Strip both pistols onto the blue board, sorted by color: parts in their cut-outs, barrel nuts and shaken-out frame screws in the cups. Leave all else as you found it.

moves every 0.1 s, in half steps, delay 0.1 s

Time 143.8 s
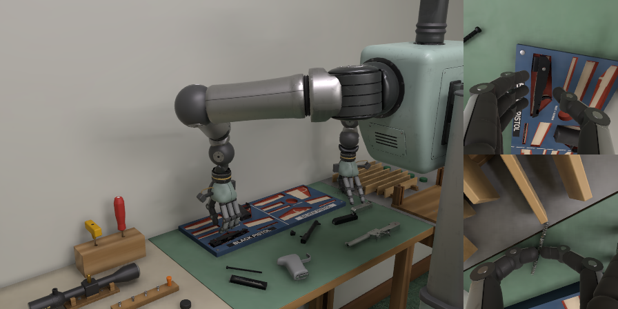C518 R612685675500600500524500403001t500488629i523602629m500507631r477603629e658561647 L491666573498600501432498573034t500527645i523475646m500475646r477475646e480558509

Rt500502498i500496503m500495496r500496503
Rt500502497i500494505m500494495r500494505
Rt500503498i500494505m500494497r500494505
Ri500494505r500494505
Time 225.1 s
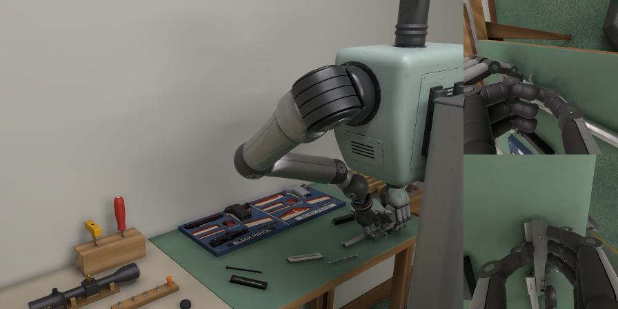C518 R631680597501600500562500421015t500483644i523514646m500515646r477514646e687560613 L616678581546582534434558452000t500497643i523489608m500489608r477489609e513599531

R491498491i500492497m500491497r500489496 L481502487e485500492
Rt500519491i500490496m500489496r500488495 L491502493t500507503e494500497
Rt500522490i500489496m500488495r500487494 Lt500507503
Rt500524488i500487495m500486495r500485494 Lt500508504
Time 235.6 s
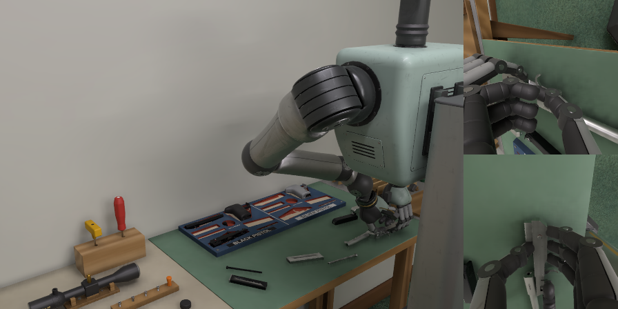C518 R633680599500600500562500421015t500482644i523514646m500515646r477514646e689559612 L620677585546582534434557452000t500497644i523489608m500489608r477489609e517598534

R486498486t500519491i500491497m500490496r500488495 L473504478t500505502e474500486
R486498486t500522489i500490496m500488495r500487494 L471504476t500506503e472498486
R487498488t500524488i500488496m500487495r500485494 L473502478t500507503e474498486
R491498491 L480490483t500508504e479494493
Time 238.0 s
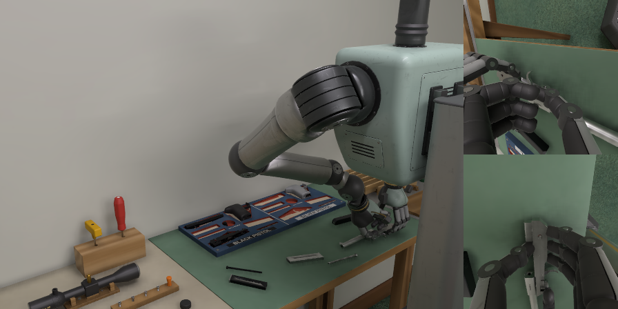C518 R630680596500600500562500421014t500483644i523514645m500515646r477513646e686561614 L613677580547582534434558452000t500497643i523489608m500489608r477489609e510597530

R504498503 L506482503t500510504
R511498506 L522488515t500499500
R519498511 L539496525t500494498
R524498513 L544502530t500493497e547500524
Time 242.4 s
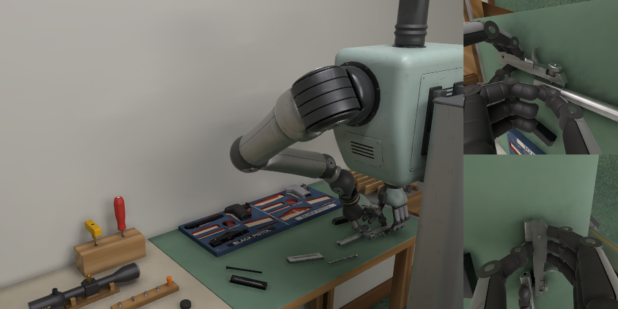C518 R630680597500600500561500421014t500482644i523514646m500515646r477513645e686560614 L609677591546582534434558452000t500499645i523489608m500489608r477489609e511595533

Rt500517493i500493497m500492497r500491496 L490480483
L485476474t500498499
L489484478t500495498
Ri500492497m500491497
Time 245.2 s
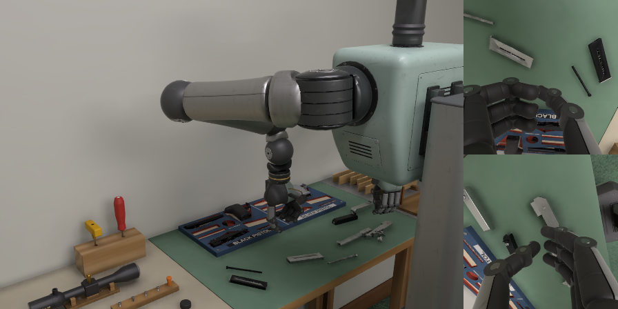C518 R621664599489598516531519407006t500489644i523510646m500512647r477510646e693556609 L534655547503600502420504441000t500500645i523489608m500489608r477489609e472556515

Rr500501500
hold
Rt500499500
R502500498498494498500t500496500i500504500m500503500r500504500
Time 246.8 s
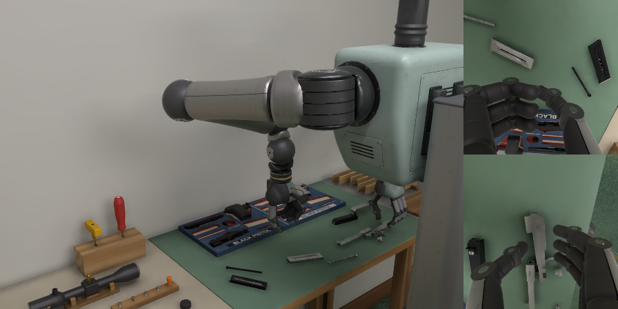C518 R627674599501600500568500427036t500472645i523526647m500526647r477526647e687559613 L535655547503600502420504441000t500500645i523489608m500489608r477489609e472556515

R500500498
R499502496
R499504496500498500500
R498506498
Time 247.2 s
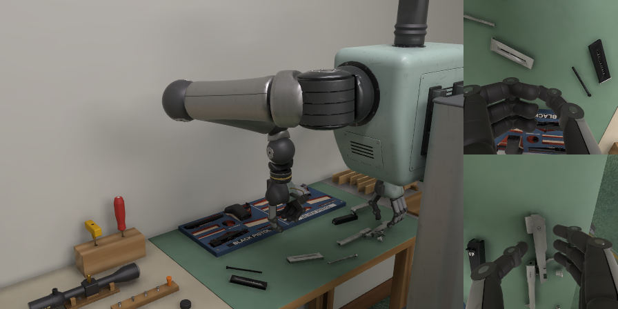C518 R627674599501600500568500427036t500472645i523526647m500526647r477526647e687559613 L535655547503600502420504441000t500500645i523489608m500489608r477489609e472556515

R498506498
R500508498
R500510498
R500510498
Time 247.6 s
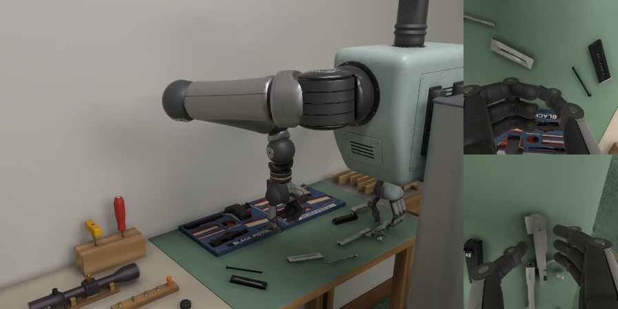C518 R627676599501600500569500427036t500472645i523526647m500526647r477526647e686560614 L535655547503600502420504441000t500500645i523489608m500489608r477489609e472556515

R501508496
R499508496
R498510498
R500510498
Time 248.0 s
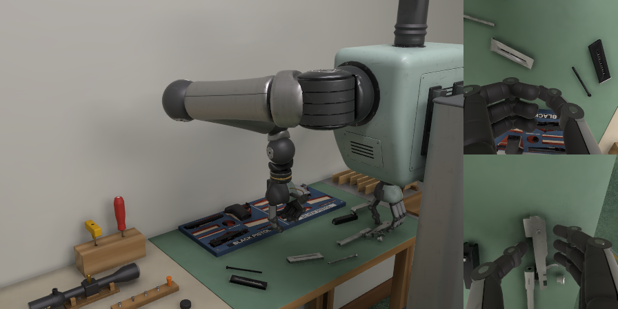C518 R627678599501600500569499427036t500472645i523526647m500526647r477526647e685561614 L535655547503600502420504441000t500500645i523489608m500489608r477489609e472556515

R500508498
R500508498
R501510496
R501498496
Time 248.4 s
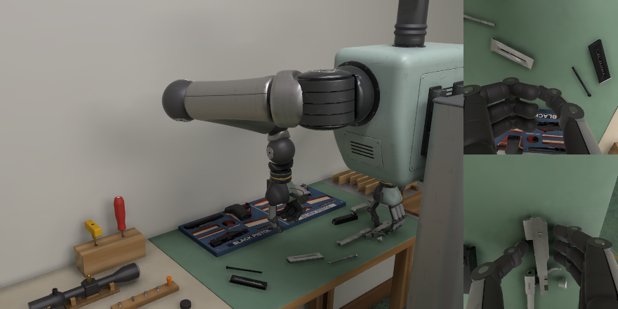C518 R627680600500600500569500427035t500473645i523526647m500526647r477526646e684562614 L535655547503600502420504441000t500500645i523489608m500489608r477489609e472556515

hold
hold
hold
hold
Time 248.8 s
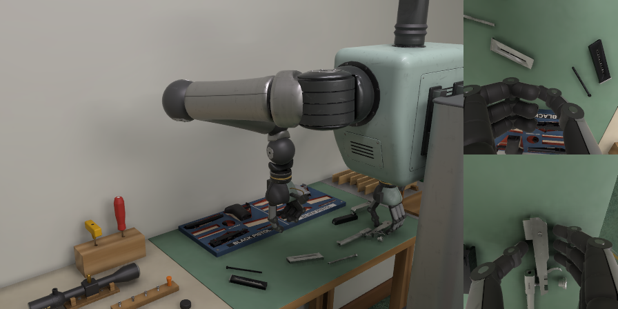C518 R627680600500600500569500427036t500472645i523526647m500526647r477526646e684562614 L535655547503600502420504441000t500500645i523489608m500489608r477489609e472556515

hold
R503496494t500502500i500497500m500498500r500498500
R505496495t500506500i500494500m500494500r500494500
Rt500509500i500491500m500491500r500491500
Rt500511500i500489500m500489500r500489500
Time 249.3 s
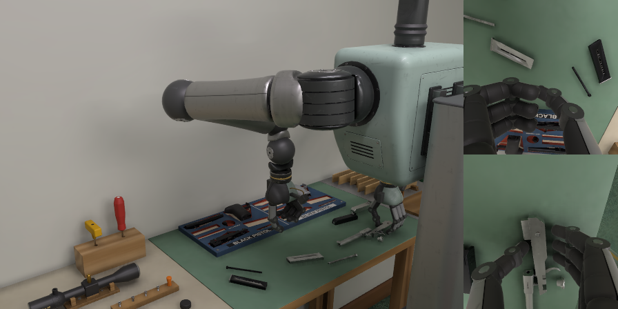C518 R627680599501600500569500427030t500475645i523523647m500523647r477523646e685562614 L535655547503600502420504441000t500500645i523489608m500489608r477489609e472556515

Rt500502500i500498500m500499500r500499500
Rt500510496i500495498m500496498r500496498
Rt500518491i500492496m500492496r500492496
Rt500525487i500487495m500487495r500487495
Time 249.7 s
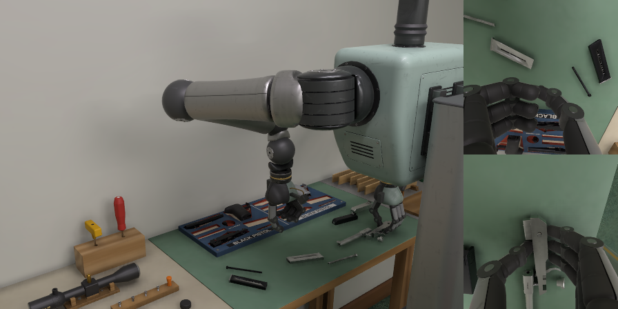C518 R627680599501600500569500427018t500482644i523516646m500517646r477517646e685562614 L535655547503600502420504441000t500500645i523489608m500489608r477489609e472556515

Rm500487495
Ri500487495m500485495r500487496
Rt500520490
R501496496
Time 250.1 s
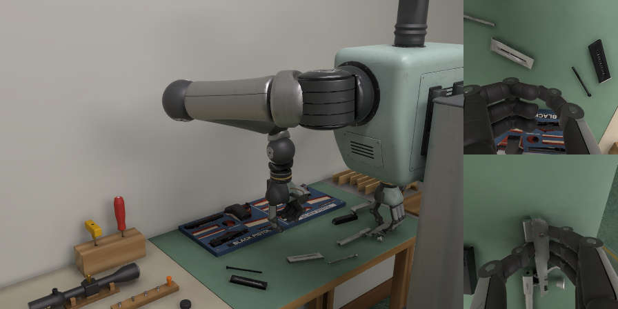C518 R628680599501600500569500427013t500486642i523515645m500516646r477516645e685562614 L535655547503600502420504441000t500500645i523489608m500489608r477489609e472556515

R503496492r500487495
R508496489500502502500
R509498489500504502500
R508498489500504500500
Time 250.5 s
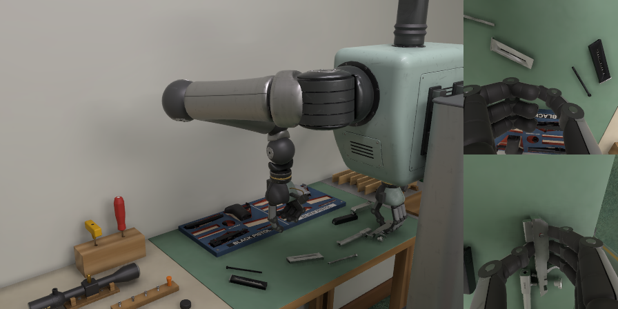C518 R629680598500600500568500427013t500485642i523515645m500516646r477516646e686562613 L535655547503600502420504441000t500500645i523489608m500489608r477489609e472556515

R508496487
R508496487500502500500
R505498493
hold
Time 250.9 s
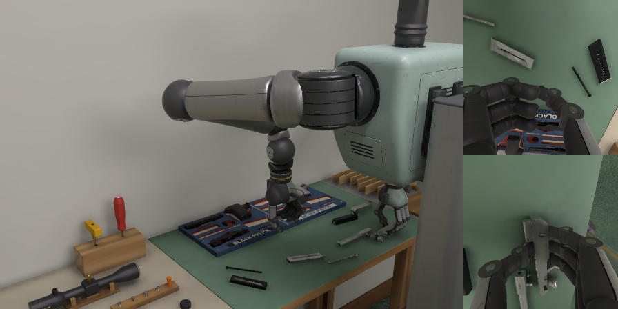C518 R630680596500600500566500425013t500485642i523515645m500516646r477516646e688562612 L535655547503600502420504441000t500500645i523489608m500489608r477489609e472556515

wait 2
Lt500503502i500499505m500499504r500498505
Lt500521507i500484524m500490521r500483524
Lt500548507i500448535m500467537r500450536
Lt500565501i500424523m500450534r500419520
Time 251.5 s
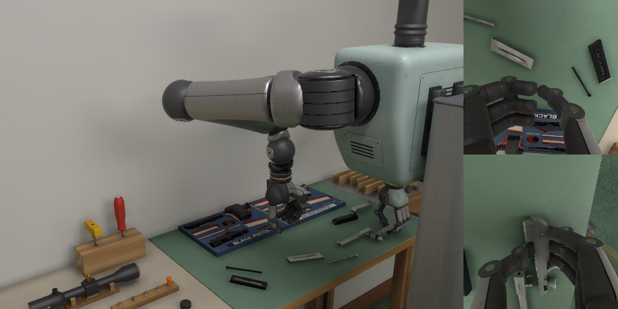C518 R630680596500600500566500425013t500485642i523515645m500516646r477516646e688562612 L535655547503600502420504441000t500504647i523487615m500488614r477486615e472556515

Rt500520491m500485494r500487495 Lt500555497i500428502m500447519
Lt500541492i500452486m500464504r500456489
Li500477487r500483490
Lt500511495r500491493
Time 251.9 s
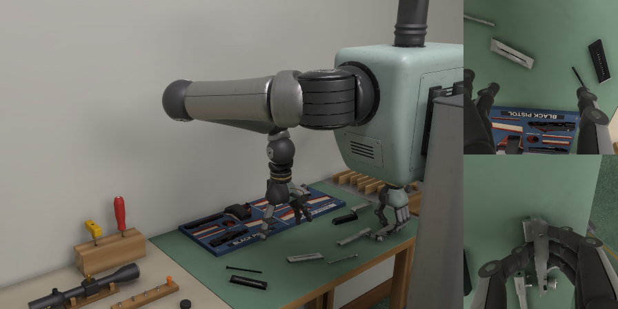C518 R630680596500600500567500425013t500485643i523514645m500516646r477516646e688562612 L535655547503600502420504441122t500568649i523404634m500429648r477406636e472556515

Lr500493494
R501496496 L499500494500506500500t500499499i500499499m500503500
R501494496 L495502489500518500500t500495499m500507499
R500490498 L488506482500542502500t500491499m500509499
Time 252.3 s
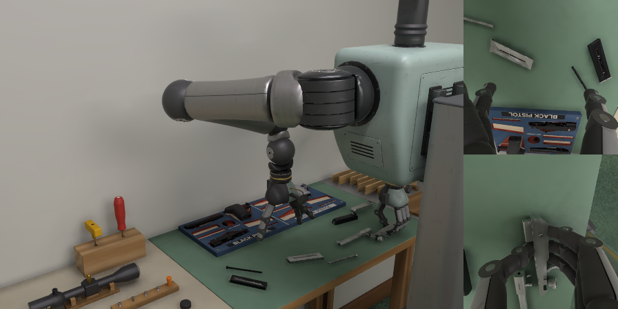C518 R630680596500600500567500425013t500485643i523514645m500516646r477516646e688562612 L535655547503600502417504444126t500573646i523398630m500428647r477398630e472556515

R498488498 L479510473502570502500t500490499m500510499
R498484498 L474514466500586502500t500490500m500510500
R498480498 L473514462499592504500t500492500m500511500e488490480
R500474498 L473516460499598504500t500493500m500511500e486488480
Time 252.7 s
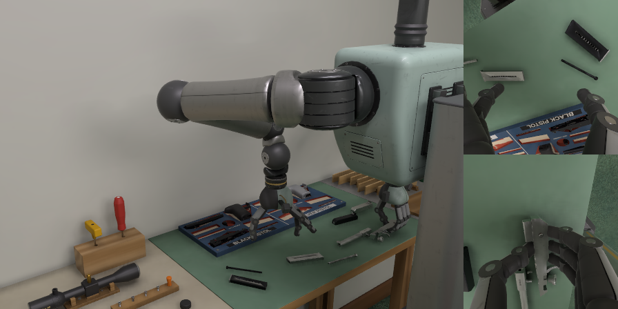C518 R630678596500600500567500425013t500485643i523514645m500516646r477516646e689561612 L530658541502600500400502495104t500562645i523398629m500441647r477398629e470556511

R500474498 L474514464500596502500t500494500m500512500e487492476
R496468499502506500500 L475514462498596502500t500494499m500512498e487494476
R486452500502512500500 L473514462498598500500t500493499m500512493e489492474
R467450508502534500500 L473516462498596500500t500492500m500512489e491494477
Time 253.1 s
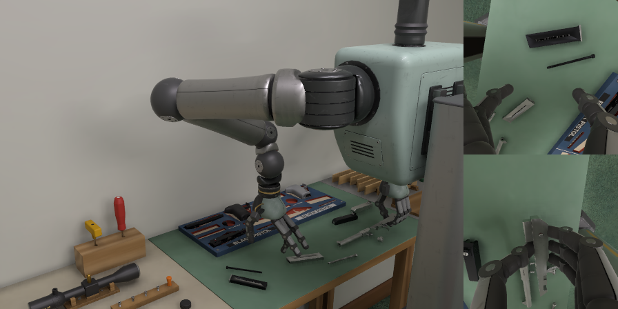C518 R630671596500600500564500423013t500485643i523514645m500516646r477516646e690558611 L525661533500600498422501563083t500556645i523398629m500455646r477398629e467554506

R442460515504568503500 L473516462498596500500t500491500m500511486e489496474
R423470518503590504500 L473514462496598499500t500491497m500510490
R417478519503596506500 L472514464496596497500t500491494m500510494e489510462
R415482521503600508500 L474520464496592497500t500491491m500504498e487520458
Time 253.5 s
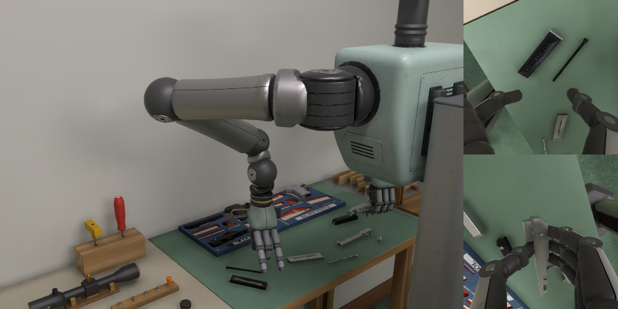C518 R617664600498600502518503402013t500485643i523514645m500516646r477516646e683558616 L519664525499600496484504599059t500546644i523398629m500469632r477398629e464553500

R417484521503598508500 L478528469496582497500t500490488m500503499e491528462
R419486520503596508500 L487538476498558500500t500490488m500503500e498542471
R417490519503598510500 L494554487500528500500t500490492e504544486
R419494520501598510500t500519491r500487494 L497552496t500492496m500502500e508536499
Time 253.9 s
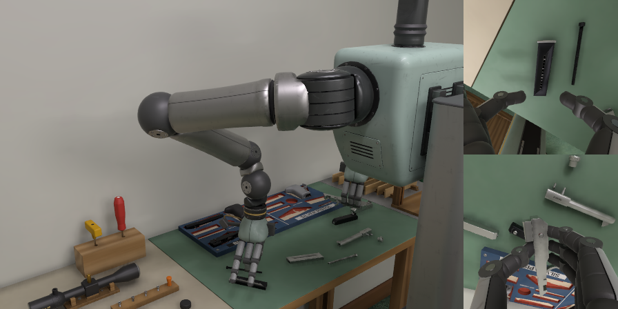C518 R598661605495600506448503415013t500485643i523514645m500516646r477515646e667561623 L515672520498600494535506594042t500534631i523398629m500474631r477398629e462559492

R417496521500598512500 L500538498t500502504m500504499r500500501
R418500522500598514500e430512511 L500520498t500498502i500504504m500512495r500503502
R421502520498596514500 Lt500503500i500499500m500499500r500499500
R419504520498596516500 Lt500499498m500497501
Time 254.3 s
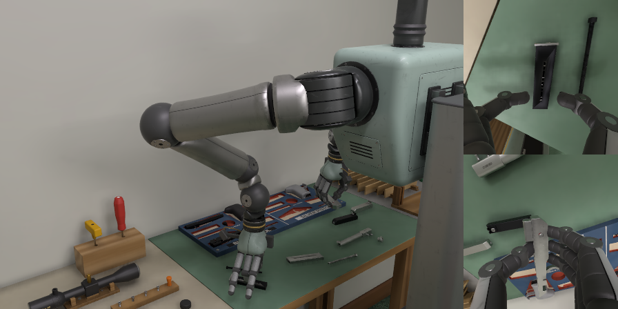C518 R580661611493599510404495473013t500485643i523514645m500515646r477515645e652564626 L514679520498600494536506593032t500531631i523399630m500481628r477399630e463565492

R421508518498594516500 Lt500498498
R419512520498596516500 Lt500496499
R421518520496596516500
R429526519496586516500e443528488
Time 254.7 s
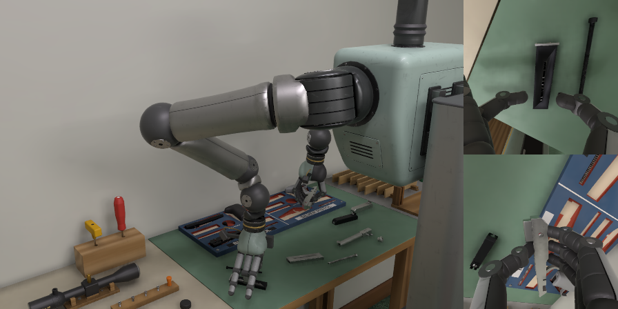C518 R562664616490599513411485543013t500485643i523514645m500515646r477515645e637570626 L514679520498600494535506593035t500529629i523398630m500476630r477397629e463565492

R446536513496566514500 L502500498
R469536508499542510500
R488530502
R498516500
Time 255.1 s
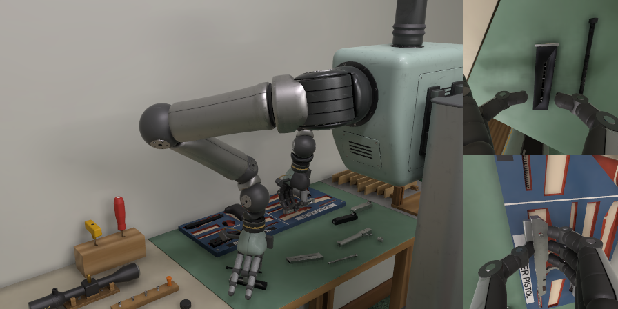C518 R551672619488598515439481577013t500485643i523514645m500515646r477515645e628576623 L514679520498600495535506593034t500527629i523398630m500475630r477397629e463565492

R504504499
hold
hold
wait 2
L502498500
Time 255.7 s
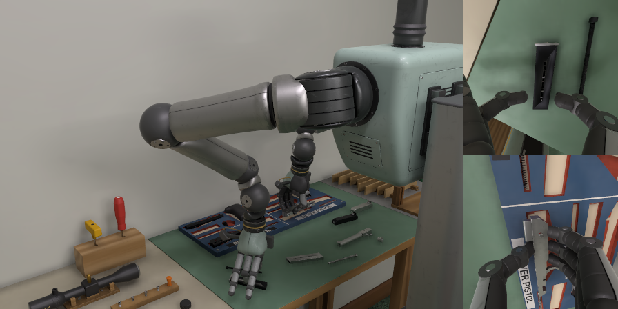C518 R551674619488598515438480576013t500485643i523514645m500515646r477515645e628578622 L514679520498600494535506593034t500527629i523398630m500475630r477397629e463565492

R504496499500502500500
hold
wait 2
R500498500 L502498498
R498500502500498500500
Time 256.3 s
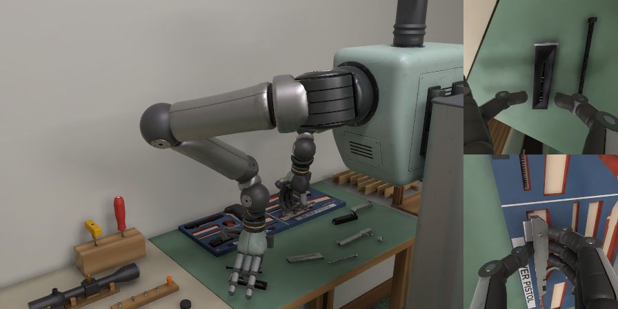C518 R552674619488598515439480577013t500485643i523514645m500515646r477515645e628578622 L514679520498600495535506593034t500527629i523398630m500475630r477397629e463565492

R496502501500496500500
R496502503
R496500503500496500500t500519492m500485493
R496500501
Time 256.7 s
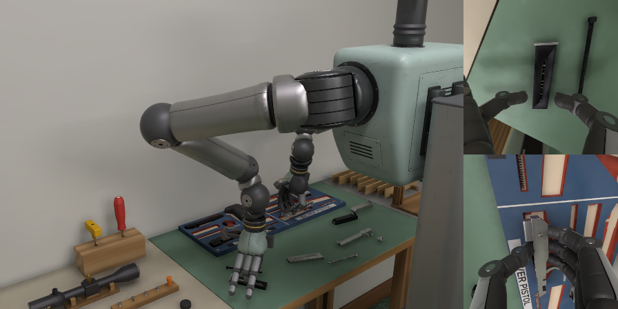C518 R550675620488598515437481575013t500485643i523514645m500515646r477515645e627578622 L514679520498600495535506593034t500527629i523398630m500475630r477397629e463565492

R498502502
R500506500
R500506498t500521490i500490496m500486494
R500506498
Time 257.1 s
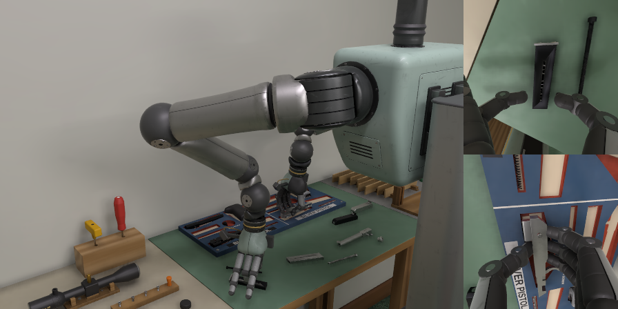C518 R550676620488598515437481575013t500484644i523513645m500514645r477514645e627578622 L514679520498600495535506593034t500527629i523398630m500475630r477397629e463565492

R502508498
R502508498
R503506496
R503496496
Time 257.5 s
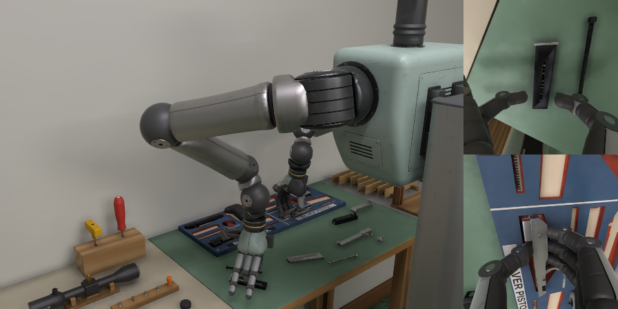C518 R549678621487598515437480575013t500484644i523513645m500515645r477514645e626579621 L514679520498600495535506593034t500527629i523398630m500475630r477397629e463565492

hold
hold
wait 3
R504496499t500513495i500494498m500492497r500493498
R506496499t500502500i500499500m500498500r500499500
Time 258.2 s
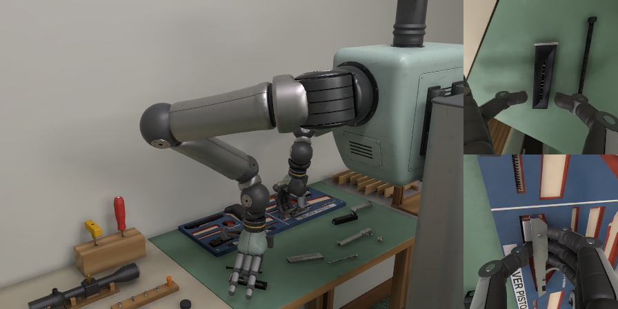C518 R549677620487598515437481575013t500484644i523514645m500515645r477514645e626579621 L514679520498600495535506593034t500527629i523398630m500475630r477397629e463565492

R506494499t500499500i500501500m500501500r500501500
hold
R504494499t500499499i500500499m500500499r500500499
R502492498t500498499i500500499m500500499r500500499
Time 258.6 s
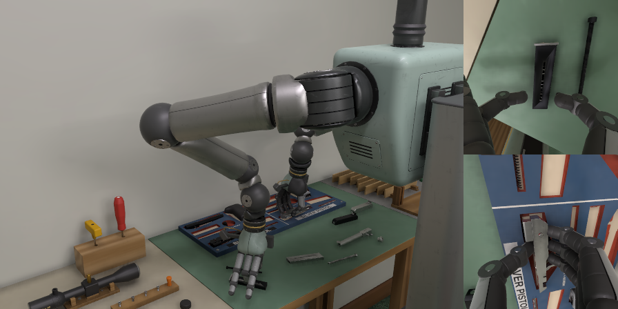C518 R550677621487598515437481575017t500483644i523516646m500517646r477516645e627579622 L514679520498600495535506593034t500527629i523398630m500475630r477397629e463565492

R500484498t500495500i500503500m500503500r500504500
R500474498t500493501i500506501m500505501r500505501
R502462498i500507501m500506501r500506501
R502456500i500505501r500505501
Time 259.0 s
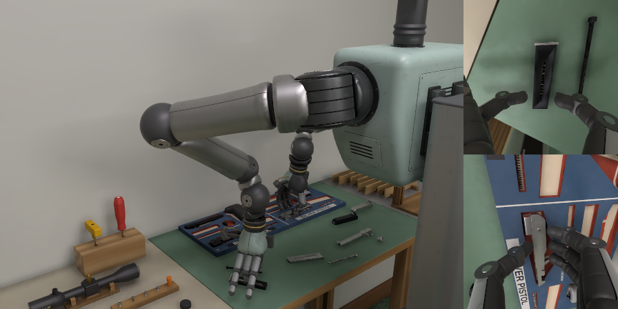C518 R550673620487598515437481575024t500478644i523519646m500520646r477519645e627578622 L514679520498600495535506593034t500527629i523398630m500475630r477397629e463565492

R500464500r500503501
R500478498i500502501r500502501
R502490498m500501501
hold
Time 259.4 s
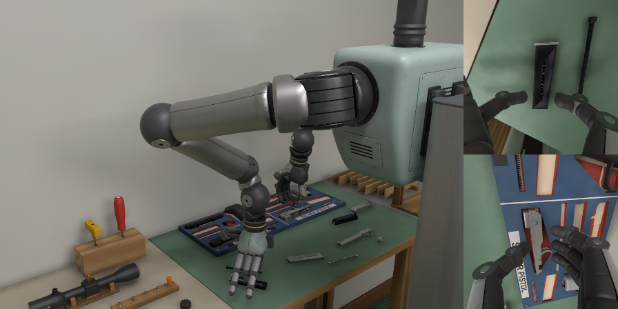C518 R550666620487598515437481575030t500475644i523523646m500523646r477523646e628575623 L514679520498600495535506593034t500527629i523398630m500475630r477397629e463565492

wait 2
Rt500497502i500505501m500503501r500504501
Rt500485504i500518503m500515503r500519504
Rt500471505i500545501m500533503r500548501
Rt500459501i500567487m500543500r500562491
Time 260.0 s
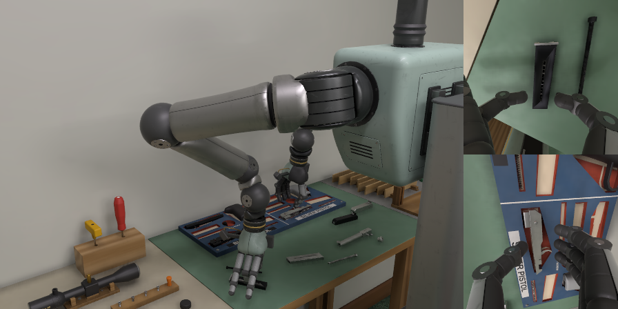C518 R550666620487598515437481575044t500469647i523533649m500531649r477533649e628575623 L514679520498600495535506593034t500527629i523398630m500475630r477397629e463565492

Rt500462498i500561480m500538497r500556483
Rt500473496r500537481
Rt500485496i500517489m500510497
Rt500490497i500507495r500511492
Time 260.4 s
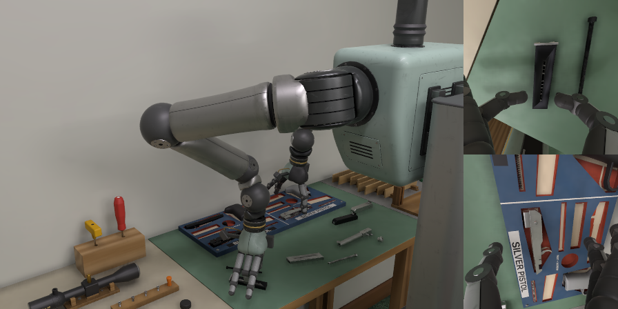C518 R550667620487598515437481575120t500433648i523595635m500571648r477592637e628575623 L514679520498600495535506593034t500527629i523398630m500475630r477397629e463565492

Rt500495498i500503497
Rt500501499m500497500
Rt500507500m500493500 L500502500
Rt500510500m500490500 L500506500
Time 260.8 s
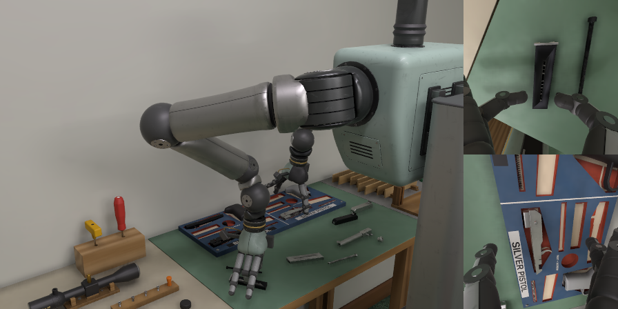C518 R550666620487598515437481575126t500427646i523600632m500572647r477603629e628575623 L514679520498600495535506593034t500527629i523398630m500475630r477397629e463565492

Rt500511499m500490499 L500506498
Rt500509499m500490499 L502506498
Rt500507499m500490499 L502508498
Rt500506500m500489500 L502508500
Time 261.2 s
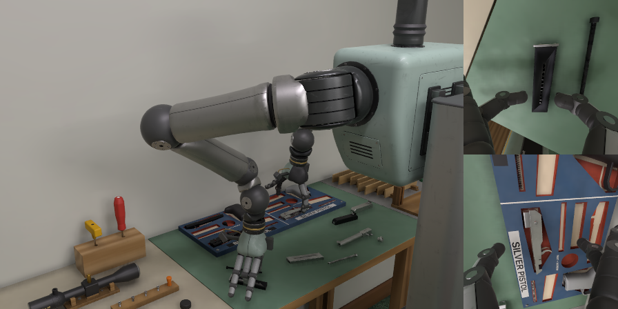C518 R550666620487598515437481575103t500438645i523598633m500559647r477603629e628575623 L514681520498600494536506593034t500527629i523398630m500475630r477397629e464566492

Rt500506500m500489500 L500508500
Rt500507500m500488499 L500508500
Rt500508500m500488494 L502508498
Rt500508500m500488489 L502508498
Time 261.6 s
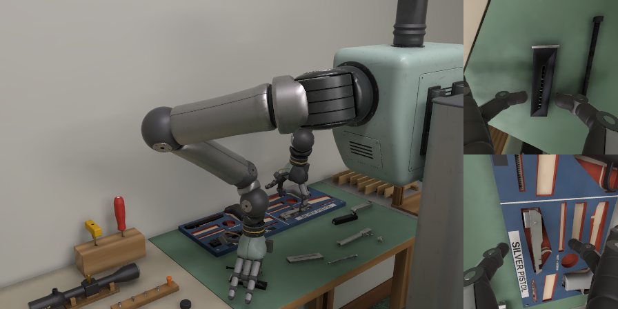C518 R550666620487598515437481575086t500444645i523598633m500548646r477603629e628575623 L514683520498600494535506593034t500527629i523398630m500475630r477397629e464567492

Rt500508500m500489486 L502508498e501512494
Rt500509497m500489489 L502508498e502518488
Rt500509494m500490494 L500508498e502516488
Rt500509491m500496498 L500498498e499494506
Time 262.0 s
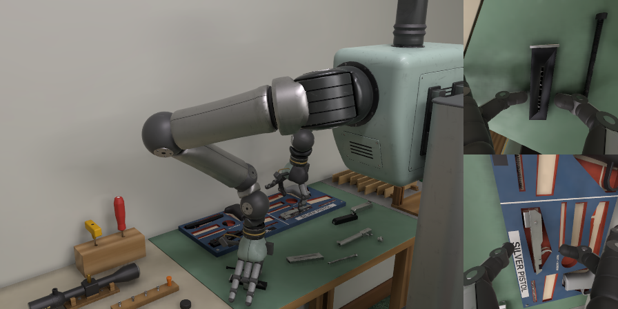C518 R550666620487598515437481575060t500454644i523598633m500531632r477603629e628575623 L514685520498600495535505593033t500526628i523398630m500475630r477397629e464570491

Rt500509488m500497499 L501496496
Rt500510488m500497500
Rt500510492
Rt500508496m500498500
